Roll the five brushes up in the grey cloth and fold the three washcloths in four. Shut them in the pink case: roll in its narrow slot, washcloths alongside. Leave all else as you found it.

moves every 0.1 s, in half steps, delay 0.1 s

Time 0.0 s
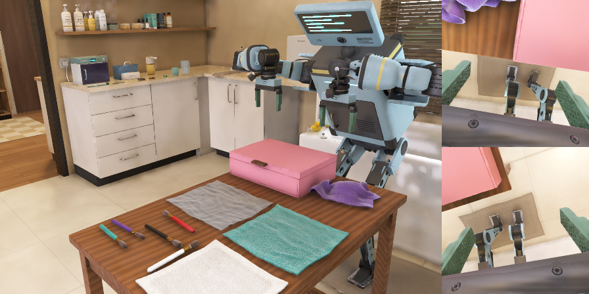C518 R549586646500600500436500577110e526543720 L601590573500600500436500577110e670546540

hold
B500499500
B500497502
B501494503
B502491505
B502488507
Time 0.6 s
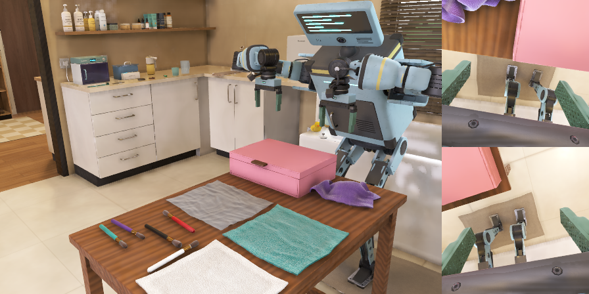C518 R549586647500600500436500577110e525543720 L601590574499600500436500577110e670546541

B502485509
B502482510
B503479511
B503477512
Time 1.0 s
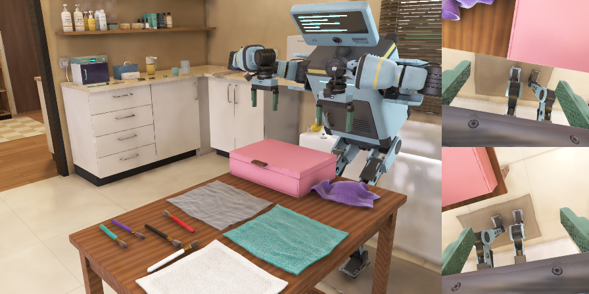C518 R545586648500600500434500575110e519542721 L599590576499600500434500575110e669546545

B504474513
B504472515
B504470517
B505468518
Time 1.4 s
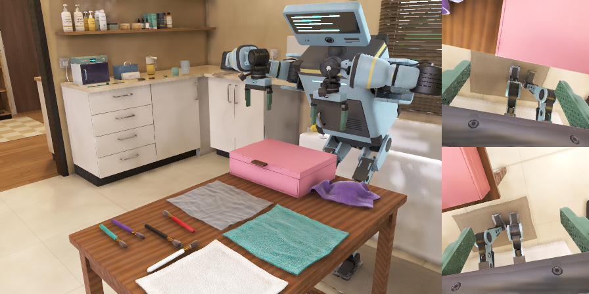C518 R538586651500600500431500573110e510542722 L595590581500600500431500573110e666546553

B505467518
B505465519
B505463520
B506462521
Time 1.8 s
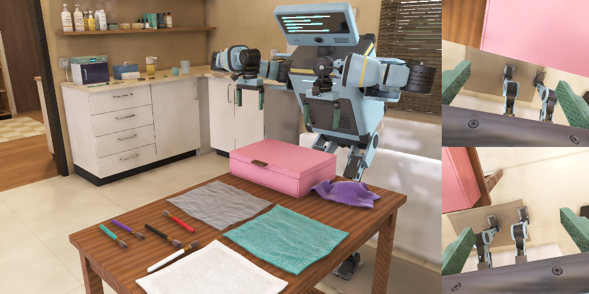C518 R529586654500600500427500569110e497543724 L590590587500600500427500569110e662546563

B506462521
B506461521
B506461521
B506460522
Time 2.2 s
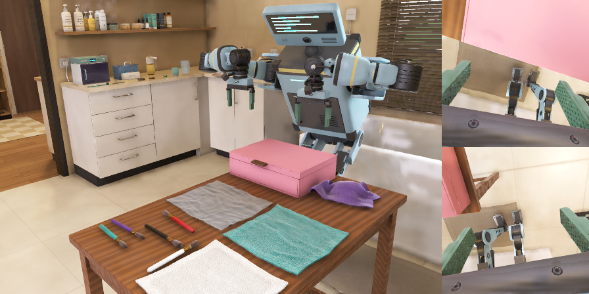C518 R519586656500600500423500564110e482543724 L583590594500600500423500564110e657546574

B506460522
B506460522
B506461521
B506462521
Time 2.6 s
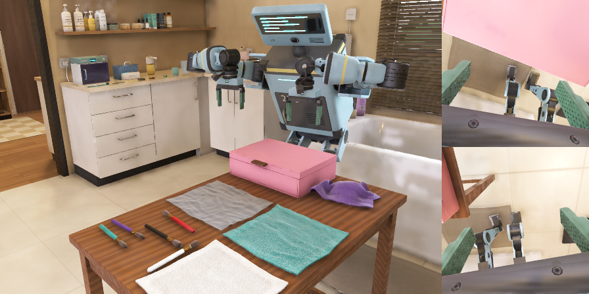C518 R507586659500600500419500559110e467542724 L576590601500600500419500559110e651546585

B506463520
B505464520
B505465519
B505466518
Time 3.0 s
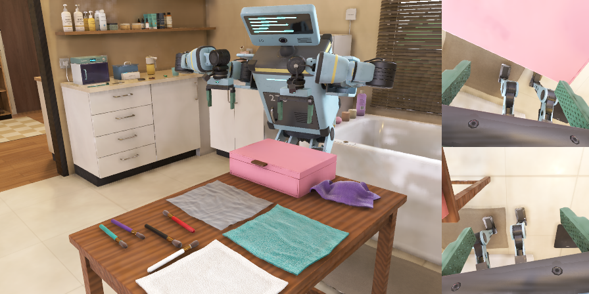C518 R497586660500600500416500554110e452543722 L569590606500600500416500554110e645546596

B505468517
B504471516
B504473515
B503475513
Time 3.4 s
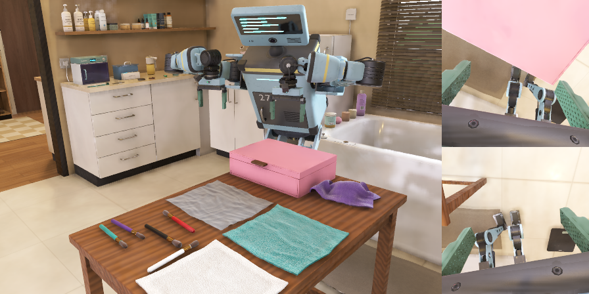C518 R488586661500600500413500549110e440543721 L562590611500600500413500549110e639546604

B503478512
B503481511
B503483510
B502486508
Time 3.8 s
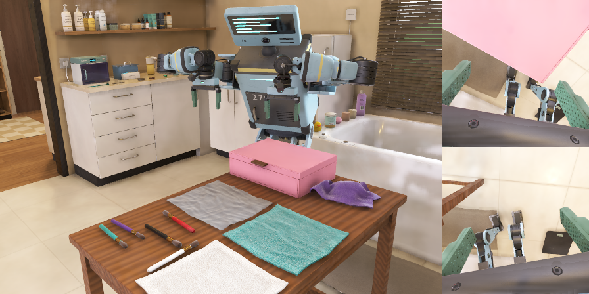C518 R481586661500600500411500546110e431543719 L558590614500600500411500546110e635546610

B501488506
B501491504
B501495503
hold
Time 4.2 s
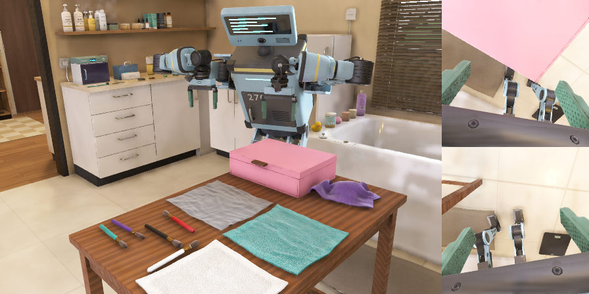C518 R478586661500600499410500544110e427543718 L555590615500600500410500544110e632546613

hold
hold
hold
hold
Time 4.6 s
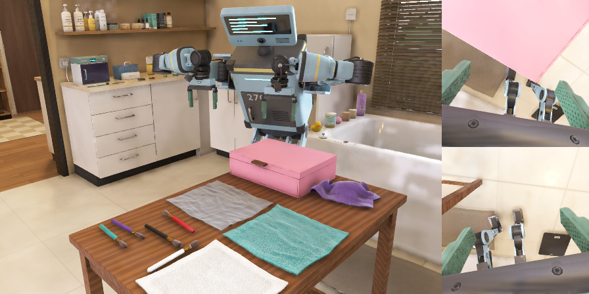C518 R478586660500600500410500544110e426543718 L556590615500600500410500544110e632546613

hold
hold
hold
B501498502
B503494505
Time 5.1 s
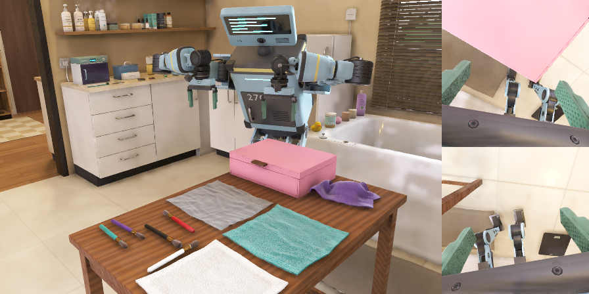C518 R478586661500600500410500544110e426543718 L555590615500600500410500544110e632546613

B505491508
B507488511
B509485513
B511482515
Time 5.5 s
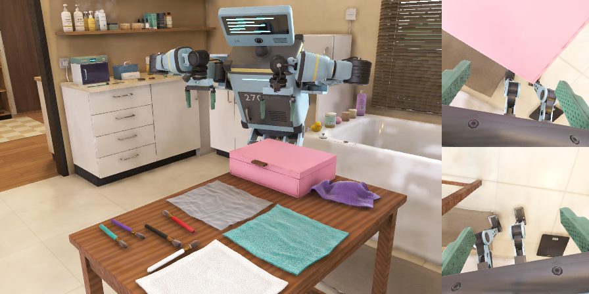C518 R475586658500600500409500541110e423543714 L554590615500600500409500541110e631546615

B512479518
B514477521
B515475523
B516472524
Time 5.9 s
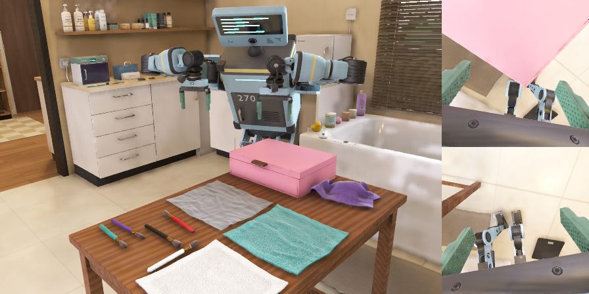C518 R469586652500600499407500536110e414542706 L550590613500600500407500536110e627546617

B518470526
B519468528
B520467530
B521465531
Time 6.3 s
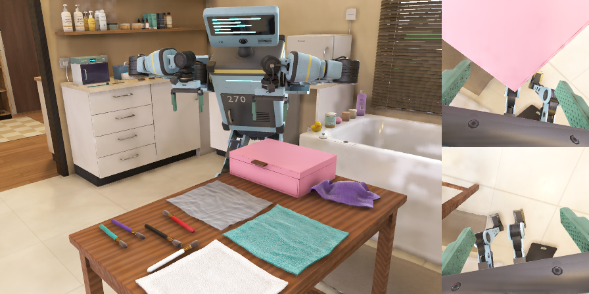C518 R461586643500600500404500529110e403542693 L545590611500600500404500529110e622546621

B522464532
B523463533
B523462534
B523461535
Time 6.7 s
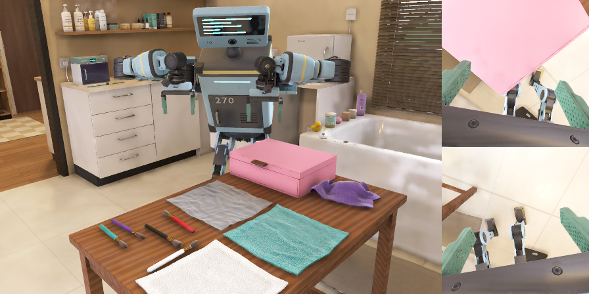C518 R453586631500600500402500519110e390542675 L540590608500600500402500519110e615546625

B523461535
B524461535
B524461534
B523462534
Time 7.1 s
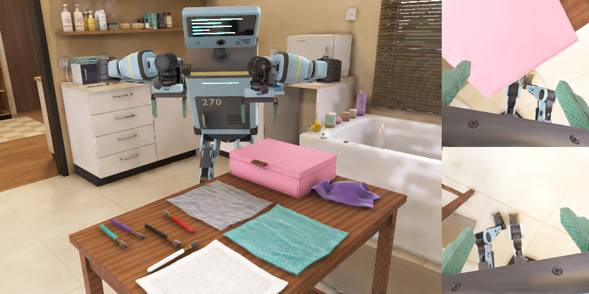C518 R445586618500600500400500509110e378542655 L534590604500600500400500509110e607546629

B523462533
B522463533
B522464532
B521466531
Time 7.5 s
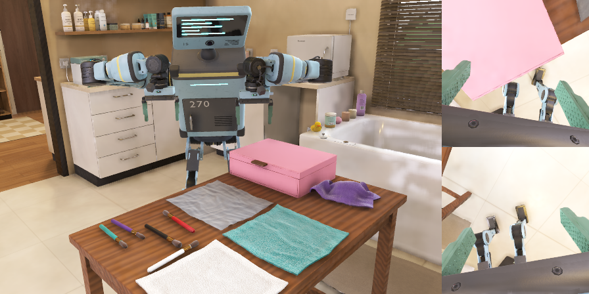C518 R439586604500600500400500499110e369542634 L529590599500600500400500499110e599546631

B520467529
B518469527
B517471525
B516473524
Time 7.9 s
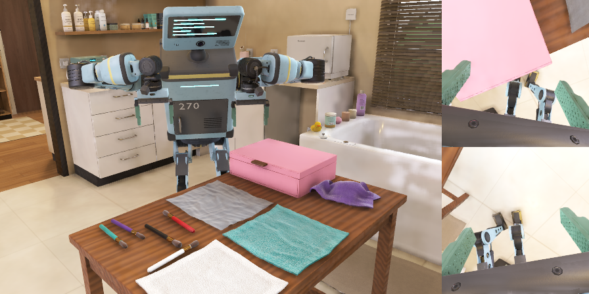C518 R435586592500600500401500490110e362543616 L525590594500600500400500490110e592546633

B515476522
B513478520
B511481517
B509484515
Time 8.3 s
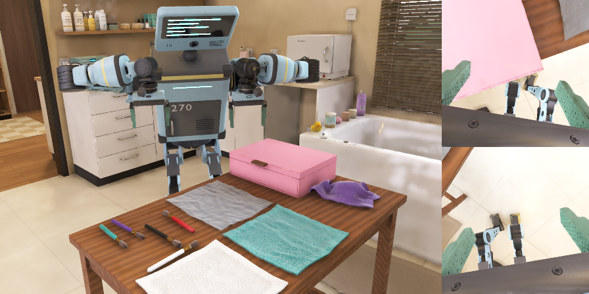C518 R433586583500600500401500484110e358543601 L523590591500600500401500484110e587546634

B508486512
B506489509
B504492506
B503496504
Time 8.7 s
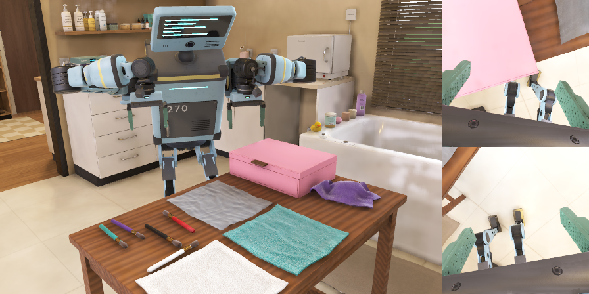C518 R432586578500600500402500480110e356543592 L521590589500600500402500480110e583546634

hold
B502497503
B505493508
B508489513
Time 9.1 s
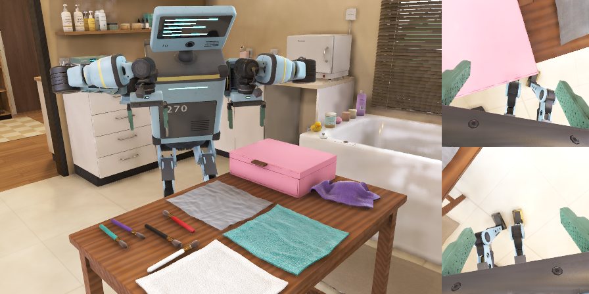C518 R433586577500600499402500479110e356543591 L521590589500600499402500479110e583546634

B512485517
B515481522
B518477526
B520474530
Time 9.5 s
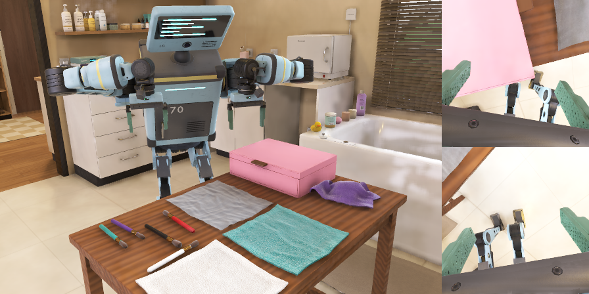C518 R433586569500600500403500474110e357542580 L522590586500600499403500474110e581546635

B523471533
B525469536
B527467539
B529465541
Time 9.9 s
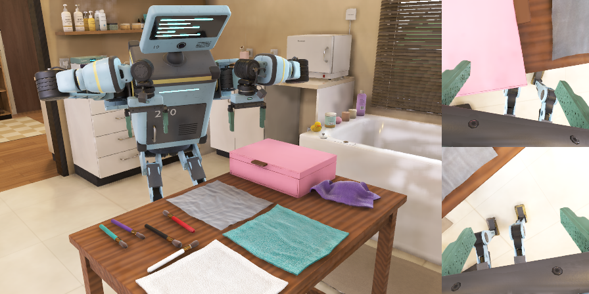C518 R436586555500600500407500464110e359542559 L522590581500600499407500464110e576546635

B530464542
B530463543
B530463544
B530463544
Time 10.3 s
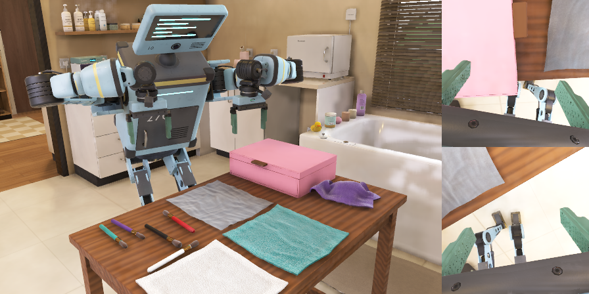C518 R441586538500600500412500452110e364542532 L523590574500600499412500453110e570546635

B530463543
B529465541
B528466540
B526468538
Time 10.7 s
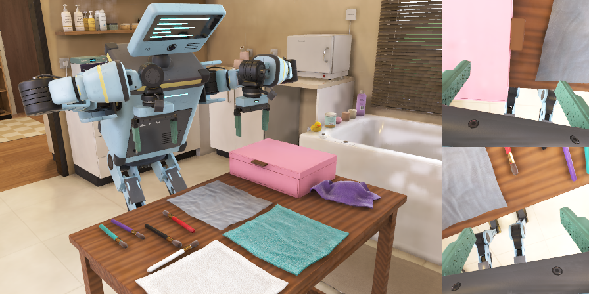C518 R449586521500600500419500442110e373542506 L526590568500600500419500442110e564546635

B524470535
B522473531
B519476528
B516480524
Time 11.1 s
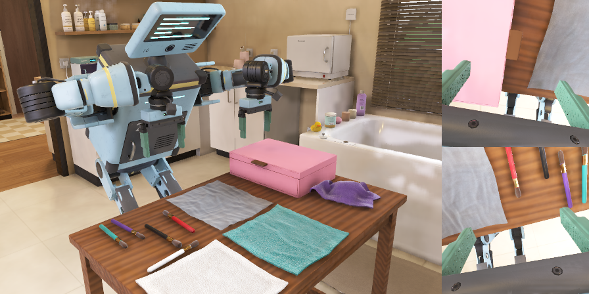C518 R457586509500600500425500434110e383543485 L528590563500600500425500434110e560546634

B513483520
B510487515
B507491510
B504495505
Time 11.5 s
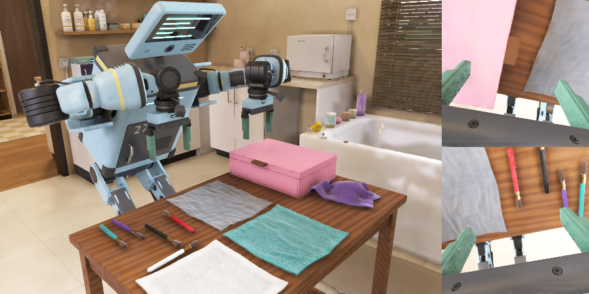C518 R461586503500600500429500430110e390543474 L530590561500600500429500430110e557546633

hold
hold
hold
hold
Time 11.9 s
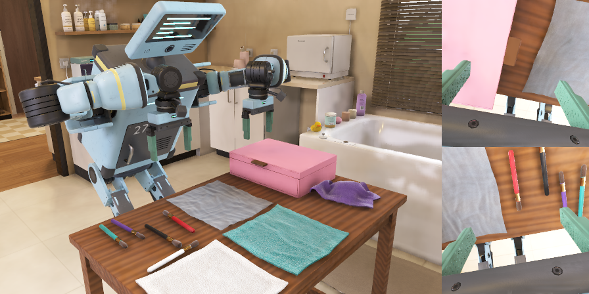C518 R462586502500600500429500429110e391543472 L530590561500600500429500429110e557546633

hold
R498500499 L488504492503502492494
R497500498500500500494 L477510484506502485482
R495500494 L465516476508504474500
R494500491500502500493 L461520473510506468484
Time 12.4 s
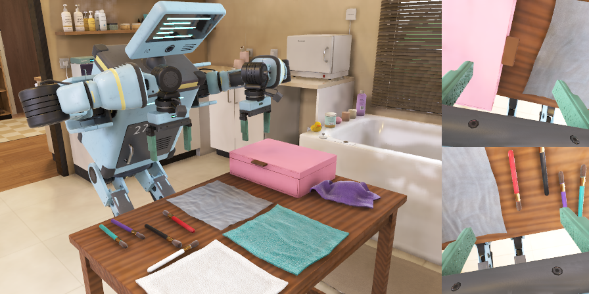C518 R462586502500600500429500429106e391543472 L527591559506600502429505430096e556545628

R491500492 L461520473511506466500
R490502490500502500497 L465522473511506466488e462468415
R488502489 L472522478511506466500e456456423
R486500488500500500496 L478522482511506466488e449456426
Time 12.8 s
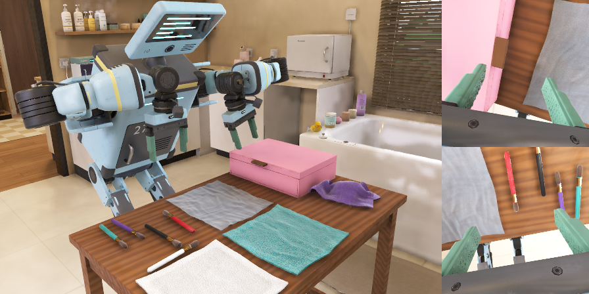C518 R460586500500600500428500430096e388543472 L519596553530595509430528434068e549540610

R486500488 L482524487511506466500e446460431
R487502486500502500494 L490524490512506469491e442464436
R487502486 L498524496513506470500e442470443
R485500487500500500494 L503524499514506469493e443478446
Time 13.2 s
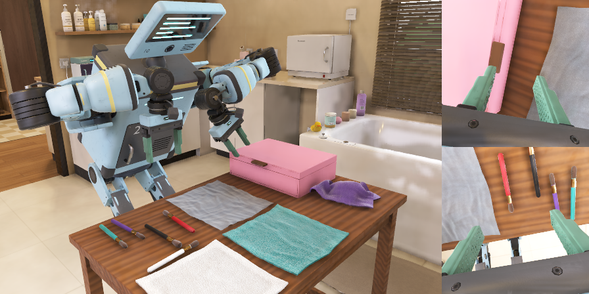C518 R457587498500600500428500431086e385544472 L515601550553584515437550441047e538532595

R483500486 L505526503518506471500e446492448
R481500485500500500494 L508524506519506472494e446498451
R477502484 L512528508520506470500
R475504483500500500493 L514530507520508470493
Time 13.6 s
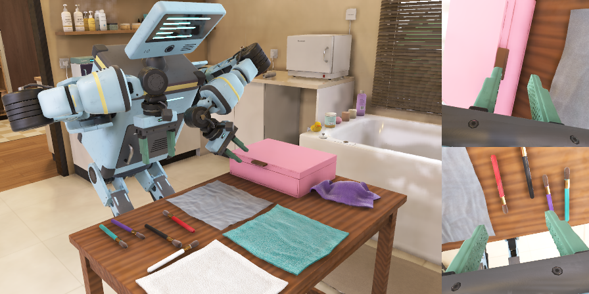C518 R453587494500600500428500431074e380545472 L517607551570567522448570451034e526529583

R475504483 L515530510521508473500
R473502483500500500495 L518530513521506473495
R474502485 L521528515518506474500
R476502486 L521524515516506477500
